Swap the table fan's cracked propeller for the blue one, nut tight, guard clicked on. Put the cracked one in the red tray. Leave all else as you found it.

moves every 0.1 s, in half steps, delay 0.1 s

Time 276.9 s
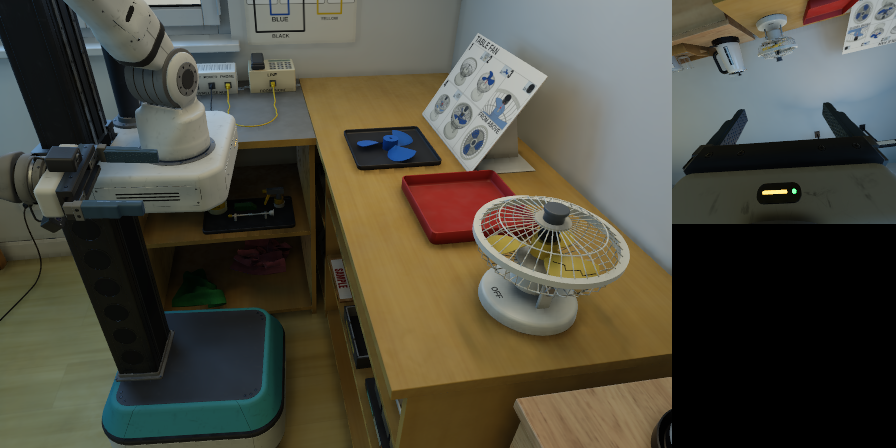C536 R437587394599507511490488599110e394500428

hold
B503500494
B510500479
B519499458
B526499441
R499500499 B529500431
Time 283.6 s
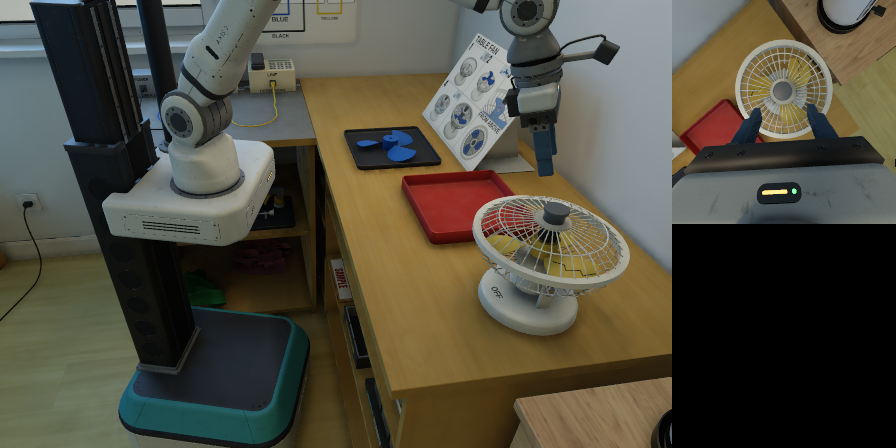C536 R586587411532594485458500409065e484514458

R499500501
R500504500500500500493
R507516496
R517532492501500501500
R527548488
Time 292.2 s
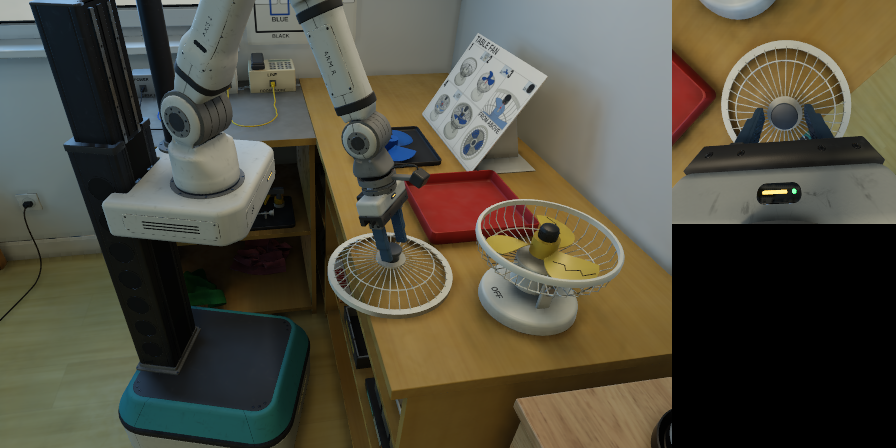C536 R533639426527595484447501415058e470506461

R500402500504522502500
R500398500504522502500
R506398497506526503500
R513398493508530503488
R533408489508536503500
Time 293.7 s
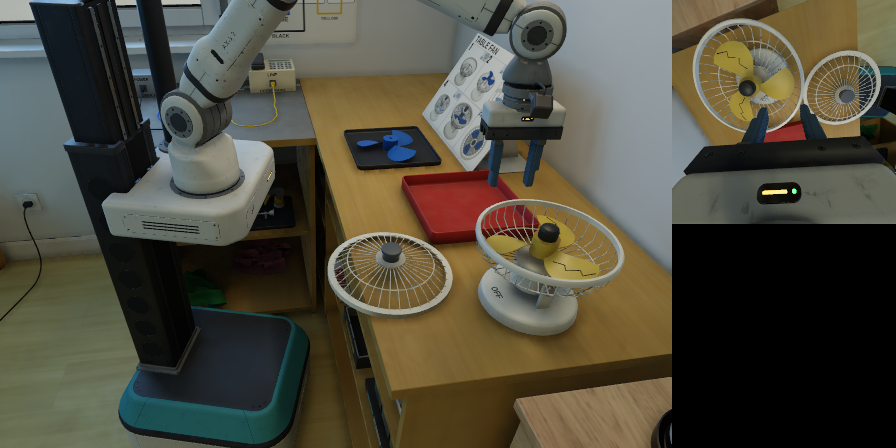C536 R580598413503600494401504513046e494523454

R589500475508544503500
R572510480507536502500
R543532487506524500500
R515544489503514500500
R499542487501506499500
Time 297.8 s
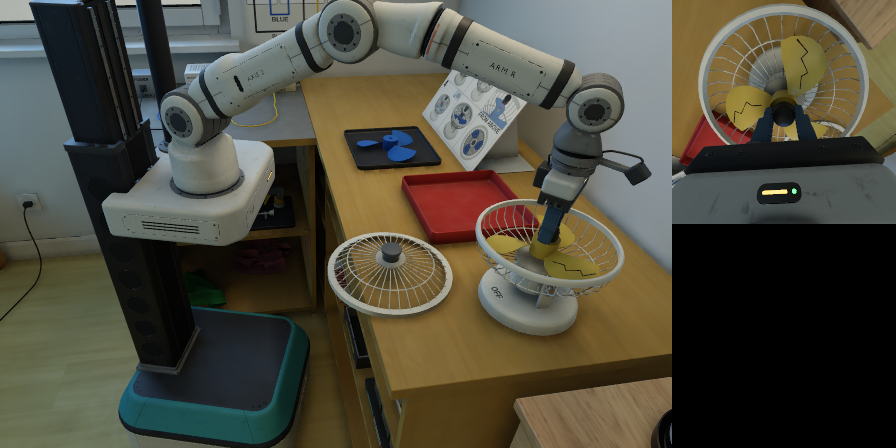C536 R593620408500600500454500411030e510545446

R501498499501396499500
R503498500501396499500
R503498500500396500500
R503498500501396501500
R503498500503396500500
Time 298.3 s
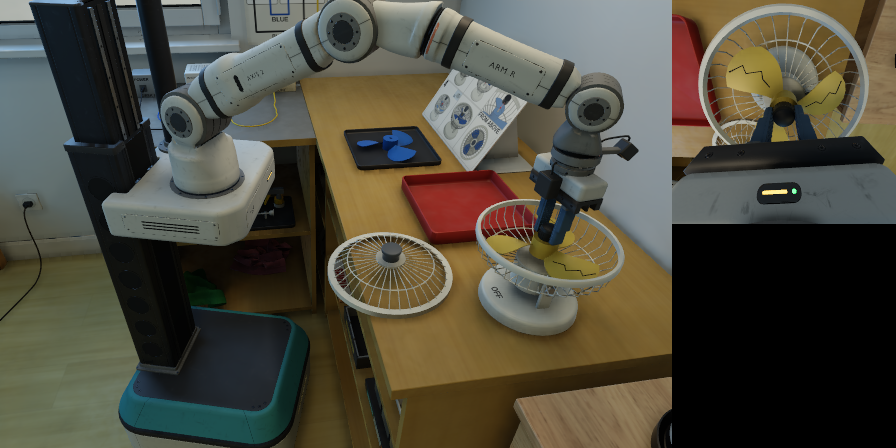C536 R593620408500600499546500411030e510545446

R503498500503396500500
R501498501503396500500
R501498501503402500500
R501498501501438501500
hold
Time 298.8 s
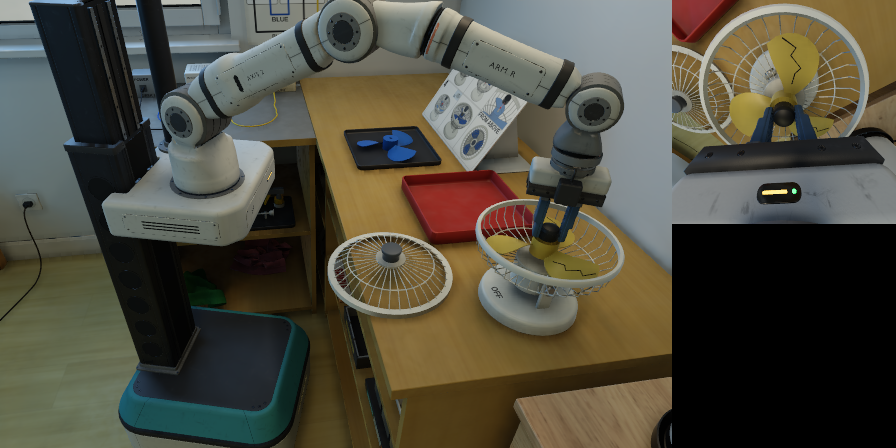C536 R594620408500600500598500481030e510545446

R501498501501496501500
hold
R500500500500500500500
hold
hold
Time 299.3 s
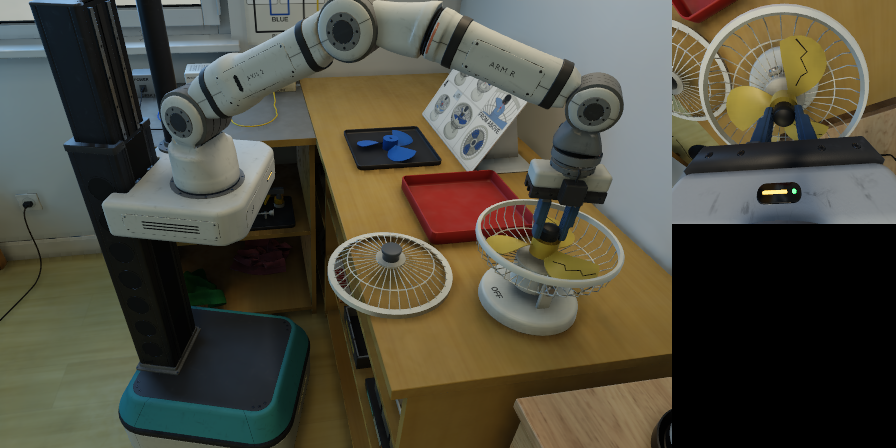C536 R594620408500600500599500485030e510545446

hold
R500500500500500500510
hold
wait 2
R500500500500504500500
R500498500500536500500
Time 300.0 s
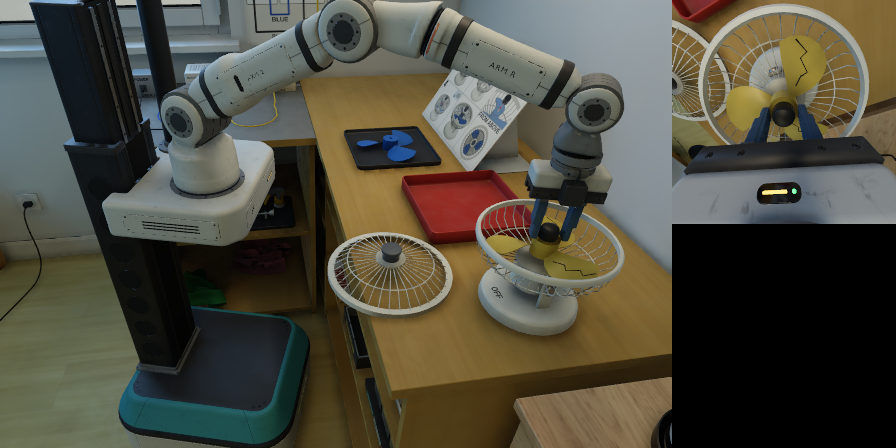C536 R594620408500600500599500485040e510545446

R500498500500578500500
R500498500500600500500
R500498500500606500500
R500500500500608500500
R500500500500610500500
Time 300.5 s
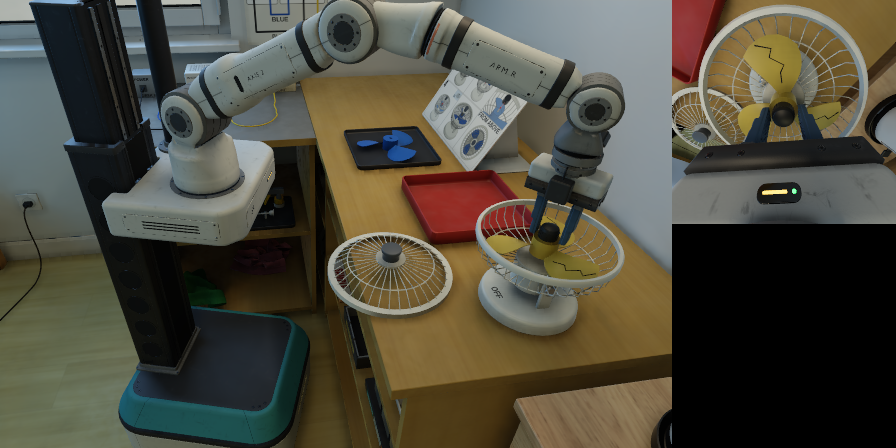C536 R594619408500600500560500420040e510545446

R500500500500608500500
R499498501500608500500
R499498501500608500500
R500498500500608500500
R500500500500608500500
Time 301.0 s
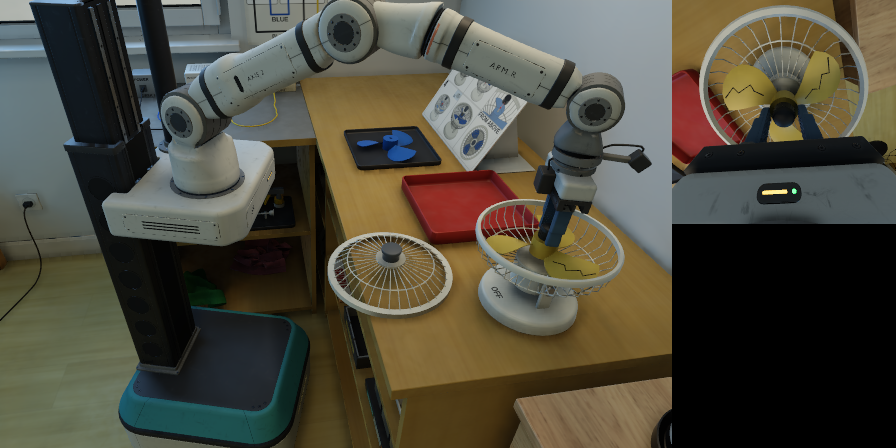C536 R594619408500600500465500406040e510545446

R500500500499608501500
R500500500499608501500
R500500500500608500500
R499500501499608499500
R497498500499608499500
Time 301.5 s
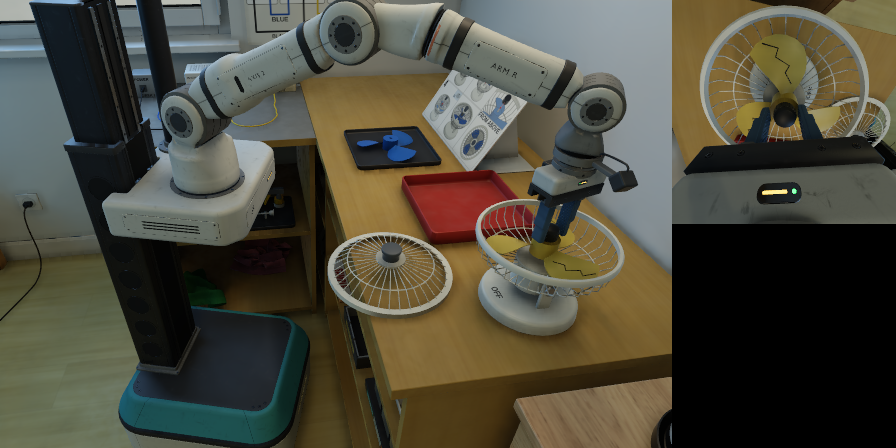C536 R594620408500600500402500478040e510545446

R500498500500608500500
R501500499500608500500
R500500500500608500500
R499498501500608500500
R500498500500608500500
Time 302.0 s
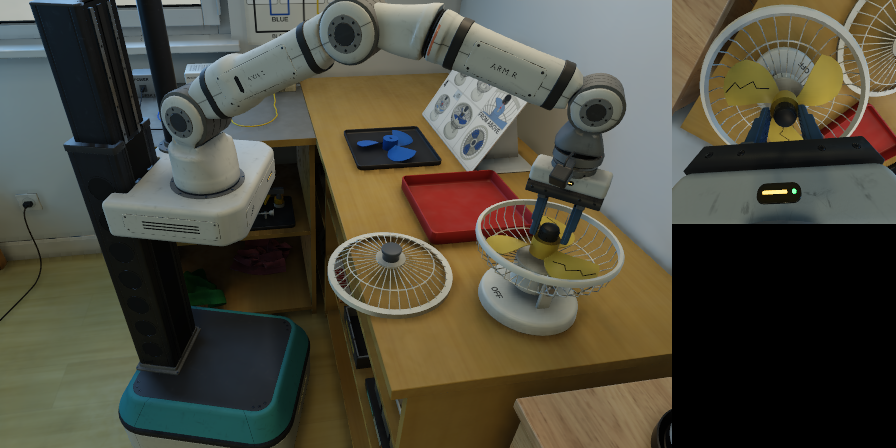C536 R594619408500600500429500570040e510546446

R500500500499606501500
R499500501499572501500
R499500501499530499500
hold
R500500500500500500487
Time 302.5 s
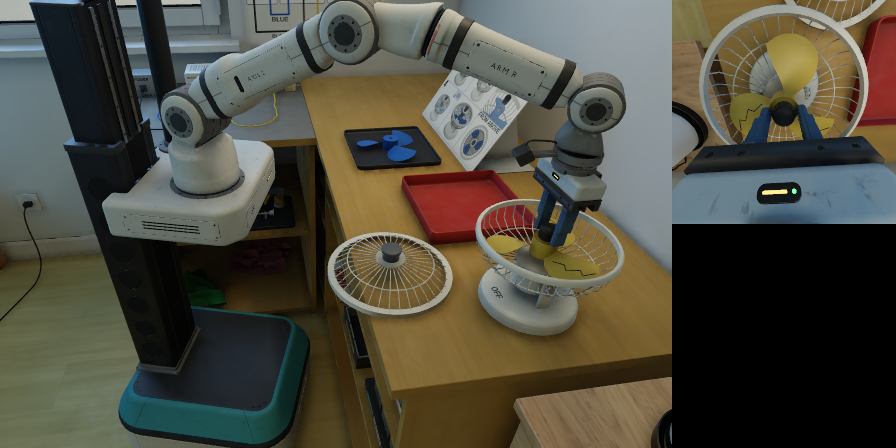C536 R594620408500600500484500599040e510545446

hold
hold
hold
R500498500500496500500
R500498500500462500500
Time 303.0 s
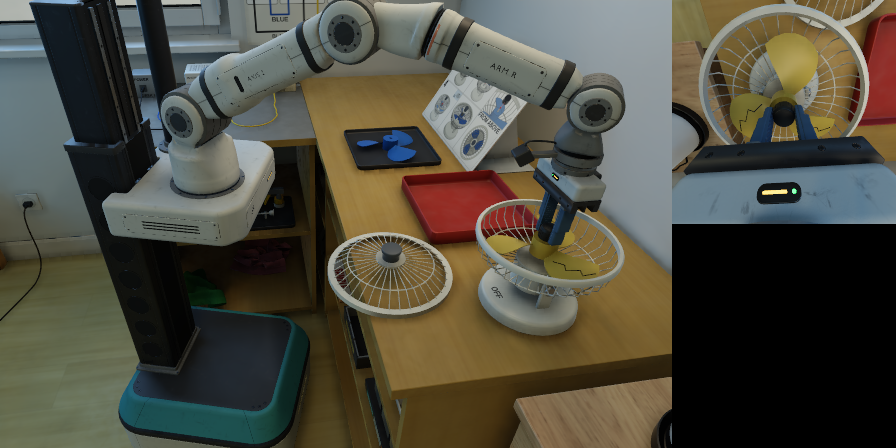C536 R594620408500600500483500599030e510546446

R499498499500418500496
R499498499500394500500
R499498499500388500500
R499498499500386500500
R500498497501386501500
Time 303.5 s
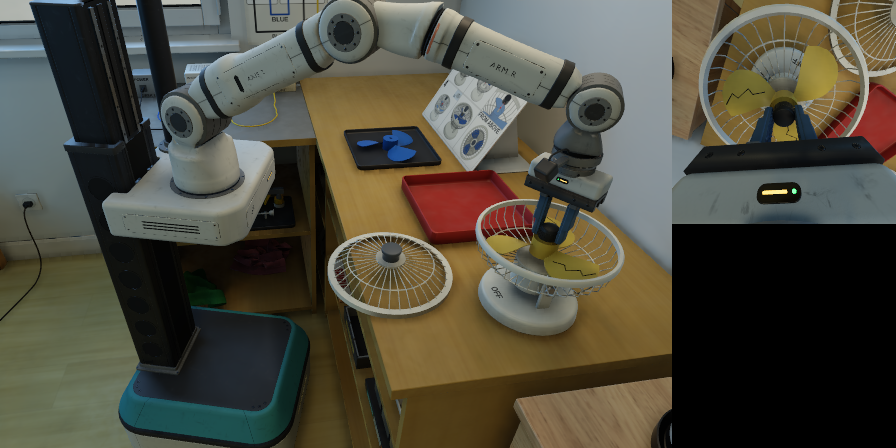C536 R594620408500600500417500556030e510545446

R500498497501388501500
R500498497501388501500
R500498497500386500500
R501498499500386500500
R501498499500386500500
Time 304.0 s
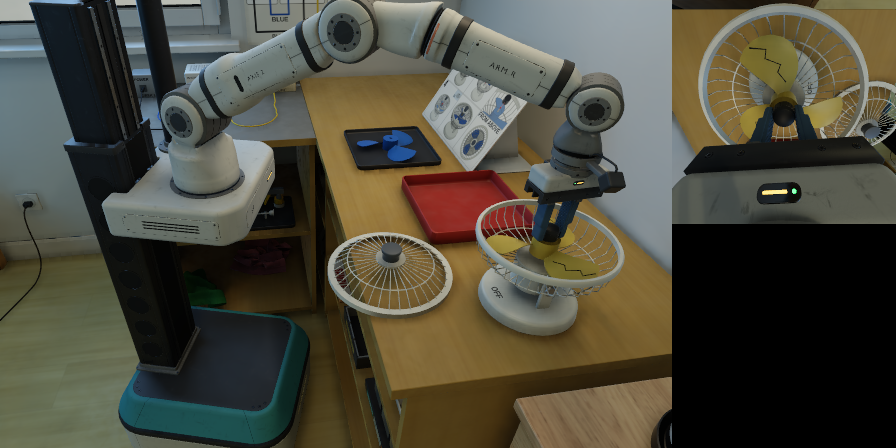C536 R594620408500600500410500457030e510545446

R501498499500386500500
R501498499500386500500
R501498499501386501500
R503498500501386501500
R503498500501388499500
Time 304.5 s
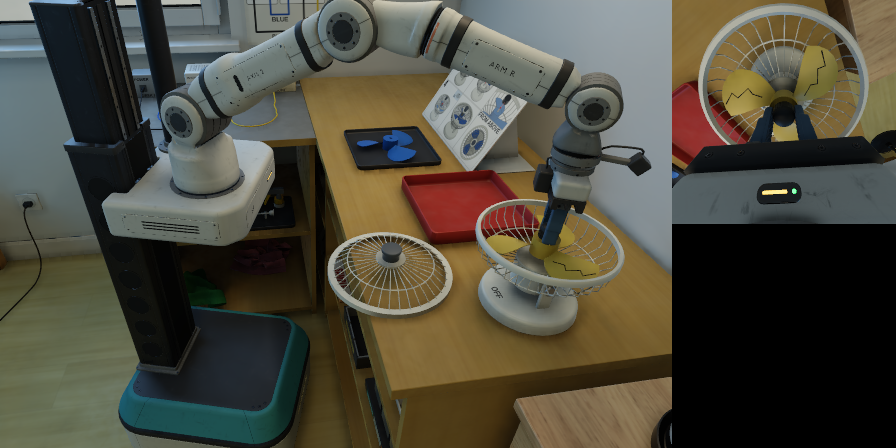C536 R593620408499600500493500400030e510545446

R503498500501388499500
R503498500501386499500
R503498500503386500500
R503498500501386501500
R501498501500386500500
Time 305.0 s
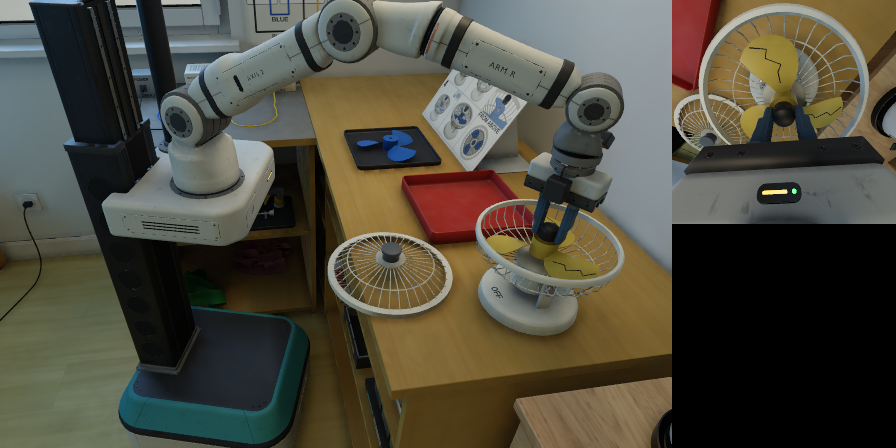C536 R594619408500600500583500444030e510545446

R501498501501386499500
R501498501501386501500
R501498501500386500500
R501498501501386499500
R501498501501390501500
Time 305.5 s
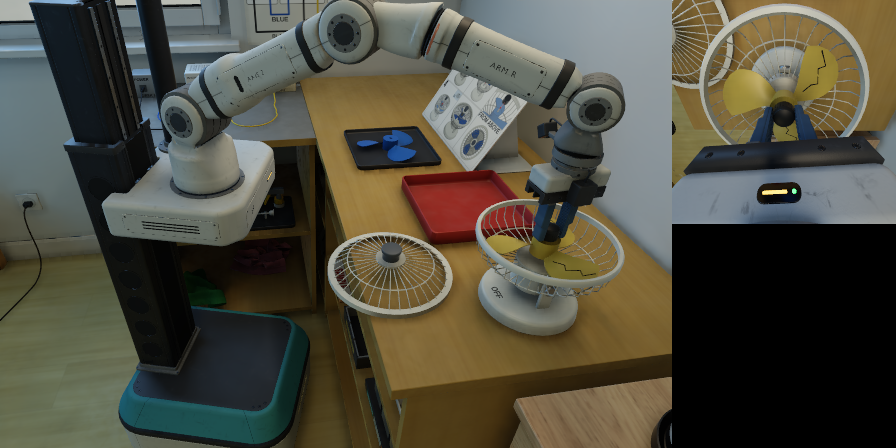C536 R594619408500600500590500544030e510545446

R500498500500424500500
R500498500500468500500
hold
hold
R500498500500500500510
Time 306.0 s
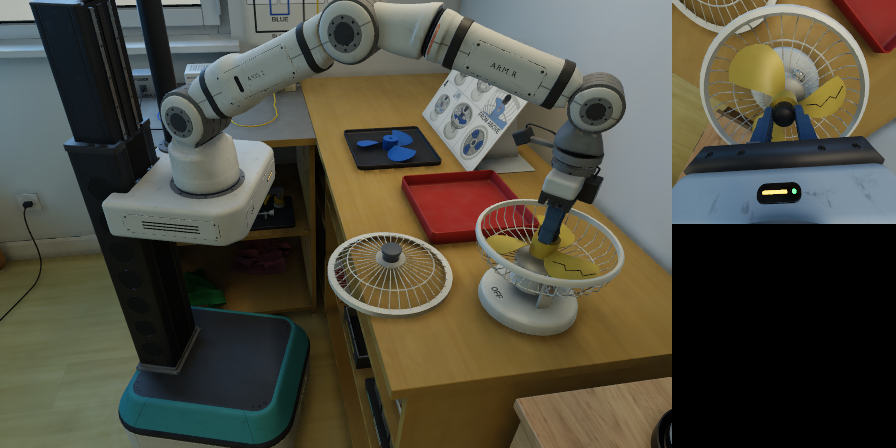C536 R594619408500600500562500578030e510546446

R500498500500500500509
hold
hold
R499500501500518500500
R499500501500562500500
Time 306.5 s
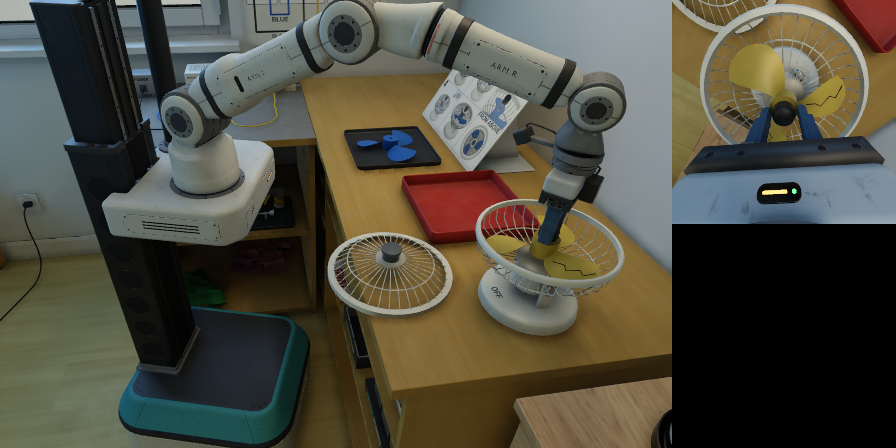C536 R594619408500600500566500575039e510546446

R500498500500598500500
R500500500500610500500
R500500500499612499500
R499500501499614499500
R500498500500614500500
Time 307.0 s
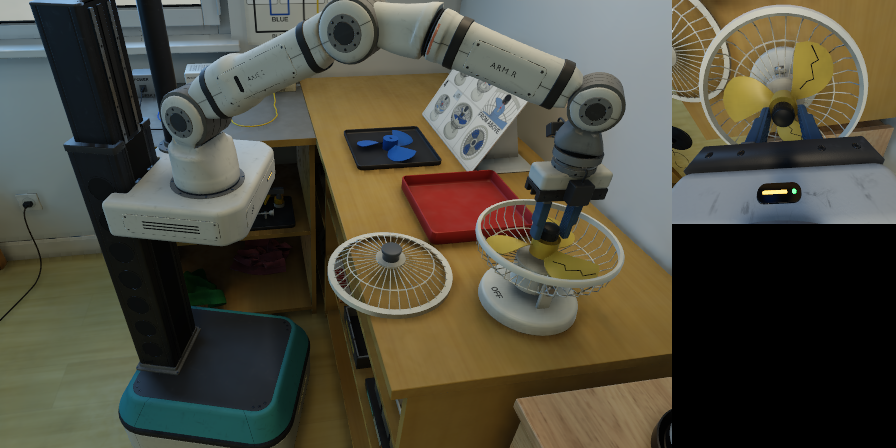C536 R594619408500600500599500488039e510545446

R500498500500614500500
R499500499500614500500
R499498501500612500500
R500500500500612500500
R500500500499614501500
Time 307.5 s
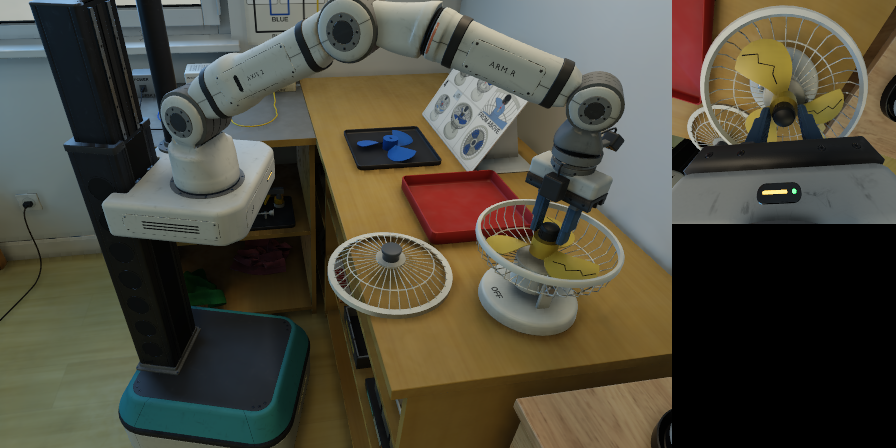C536 R594619408500600500539500408039e510545446

R500500500499614501500
R500498500500614500500
R500500500500614500500
R499500499500612500500
R499500501500612500500
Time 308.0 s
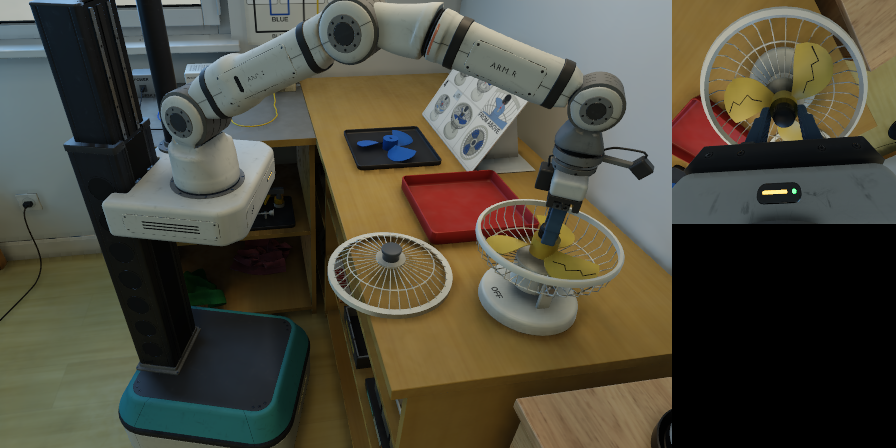C536 R594619408500600500440500420039e510546446

R499498501499614499500
R500498500499614499500
R500498500500614500500
R500500500500614500500
R500500500500612500500
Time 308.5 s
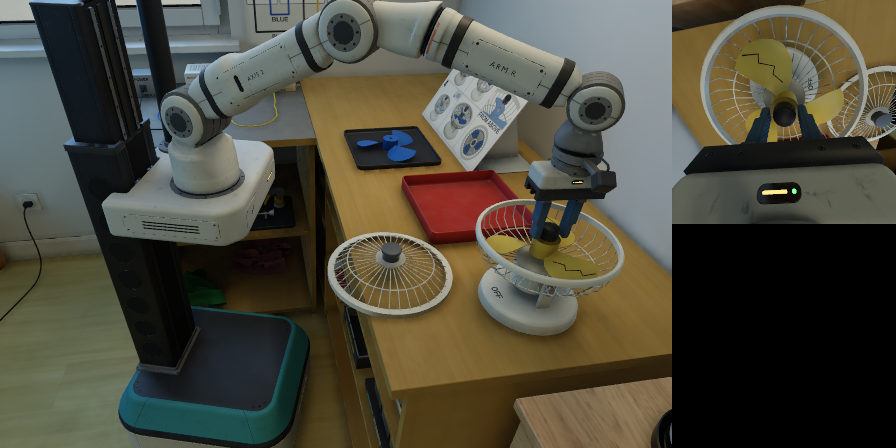C536 R594619408500600500401500513039e510545446

R500500500500612500500
R499500499500614500500
R500500500499614501500
R500498500499614501500
R500500500499596499500
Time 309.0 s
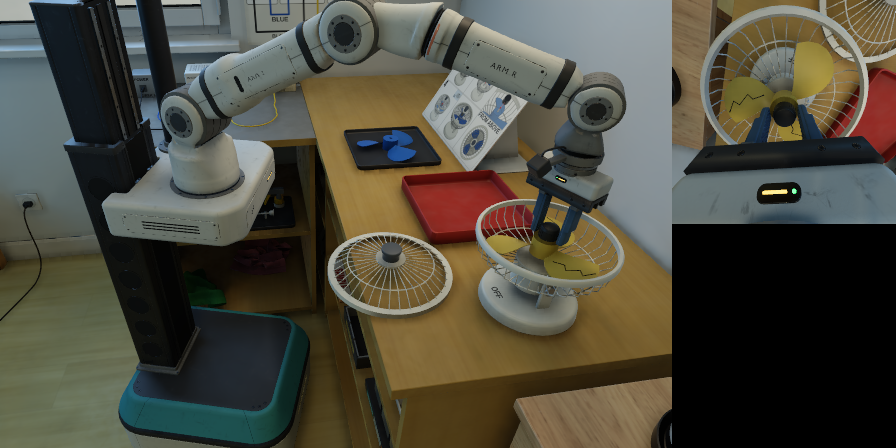C536 R594619408500600500461500592039e510546446

R497500500499552499500
R499498501500516500500
hold
R500500500500500500487
hold
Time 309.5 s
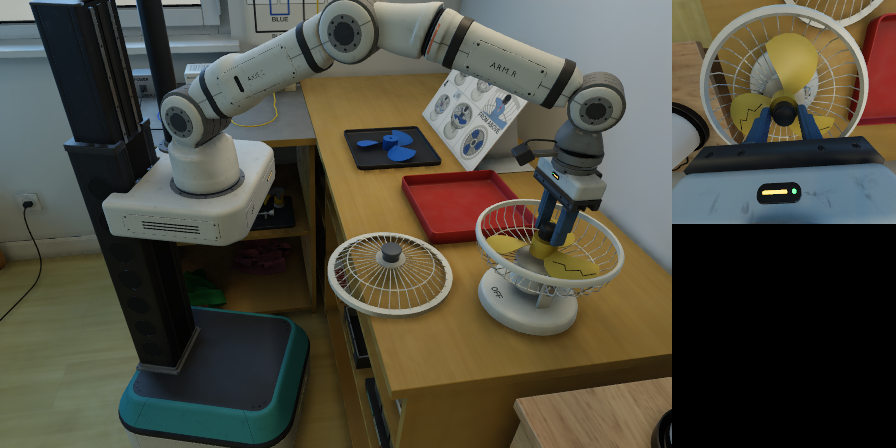C536 R594619408500600500484500599039e510545446

hold
hold
hold
hold
R500500500500482500500
R500500500500440500500
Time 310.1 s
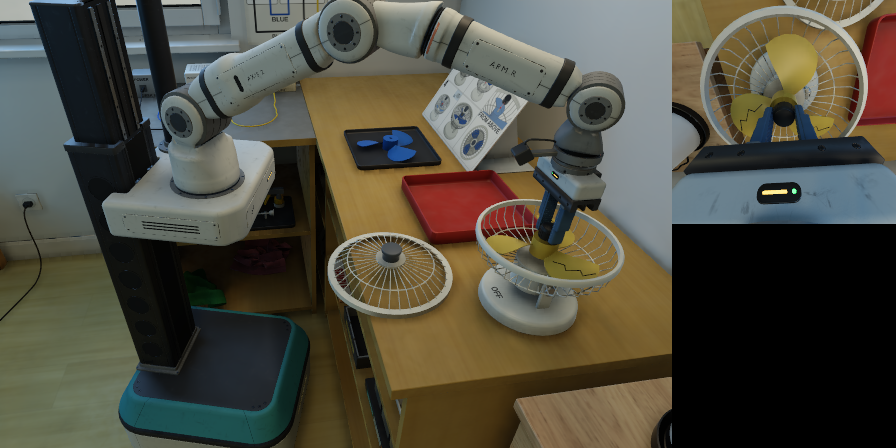C536 R594619408500600500483500598030e510545446

R500500500500404500500
R500500500500388500500
R500500500501386501500
R500500500501386501500
R500500500501386501500
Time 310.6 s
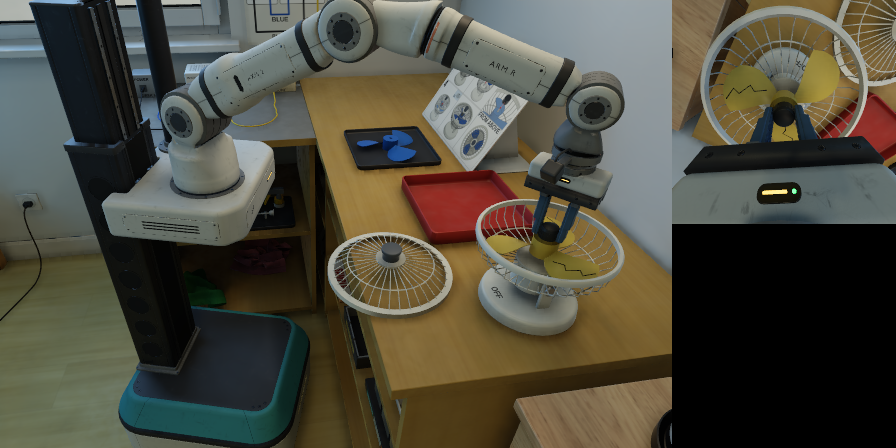C536 R594619408500600500412500547030e510545446

R500500500501386501500
R501500499501388501500
R501500499501388501500
R501500499500386500500
R501500499500386500500
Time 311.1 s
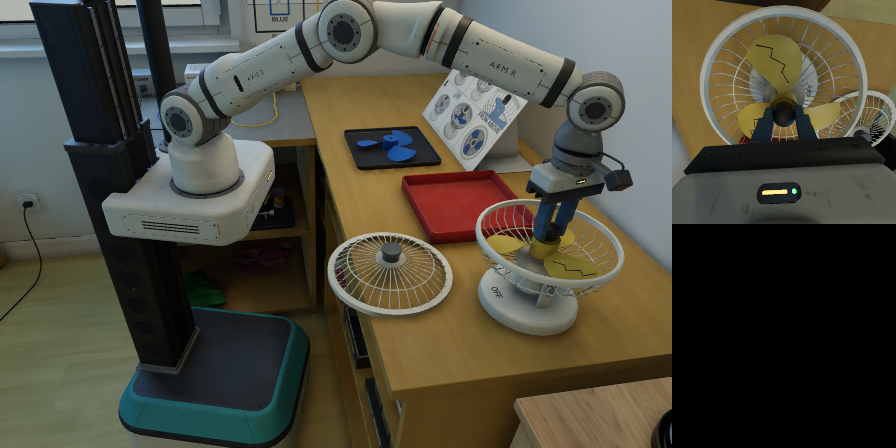C536 R594619408500600500415500448030e510545446

R501500499500386500500
R501500499500386500500
R501500499501386501500
R501500499501386501500
R501500499501386499500
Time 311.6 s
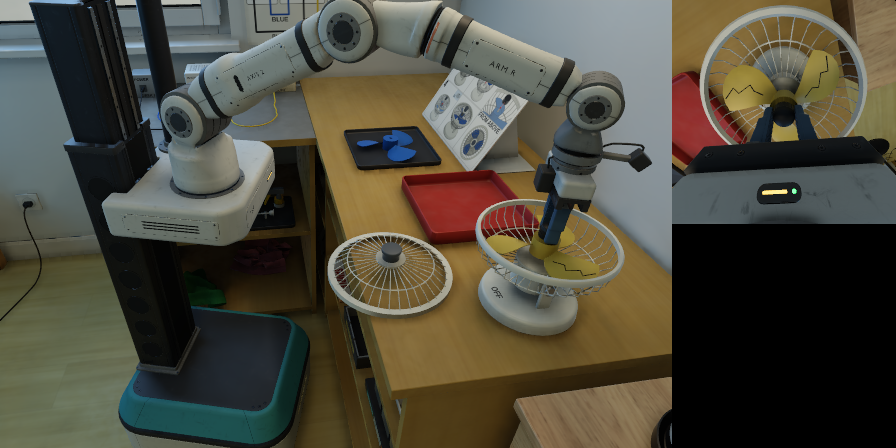C536 R594619408500600500503500400030e510546446

R501500499501386499500
R500500500500388500500
R500500500500388500500
R500500500501386501500
R500500500501386501500
